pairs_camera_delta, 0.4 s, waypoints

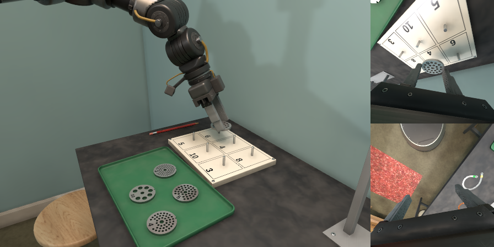R -92 140 29, 3 91 42, 30 -40 86, 110. L 95 -5 660, 46 86 24, 30 -40 87, 53. Camera 356, -3 -91 -42

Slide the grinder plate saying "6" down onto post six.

R: position x=+0 y=+0 z=-1 | L: position x=+5 y=-14 z=+58 rotation rx=+0.7 ry=-0.4 rz=+0.5 grip=-10
